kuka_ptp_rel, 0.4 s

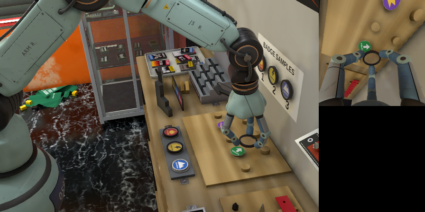R joints 6 35 83 2 49 -9, 577 -64 63, 9 0 -100, 100 3 9, 42, tips 0 -29 147, 25 14 147, -26 15 147. Torso joints 271. Base. Camera 315 -736 629, 6 84 -54, 99 -12 -9

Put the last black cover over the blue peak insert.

PTP_REL {A1 1.92, A2 -11.65, A3 22.29, A4 1.16, A5 -10.57, A6 -3.06}
GRIP(27.3)
